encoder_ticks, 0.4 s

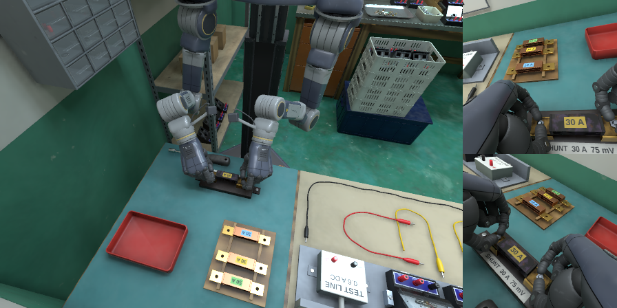R joints 26 19 -35 106 34 -84 5, 460 -61 36, -14 35 -93, 93 37 0, 0, tips 18 36 106, 19 57 108, 7 44 64, -10 41 57, -22 42 51. L joints -19 11 -10 113 -15 -85 56, 462 37 37, 14 -34 -93, -93 -38 0, 0, tips 18 -36 106, 18 -57 108, 6 -45 63, -10 -42 57, -22 -42 51. Torso joints 522. Base. Camera 847 106 633, -62 -17 -77, -25 97 0
2339,2260,1646,3253,2440,1094,2108,0,18,36,106,19,57,108,7,44,64,-10,41,57,-22,42,51,1827,2168,1932,3332,1872,1086,2682,0,18,-36,106,18,-57,108,6,-45,63,-10,-42,57,-22,-42,51,522,0,0,2048

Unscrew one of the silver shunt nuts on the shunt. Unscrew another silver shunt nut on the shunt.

2178,2169,1593,3353,1919,1079,2715,5,18,32,106,19,60,108,6,43,64,-9,40,57,-22,41,52,1989,2244,2005,3234,2357,1057,2044,4,18,-33,106,18,-60,108,6,-44,64,-10,-41,57,-21,-41,52,522,0,0,2048
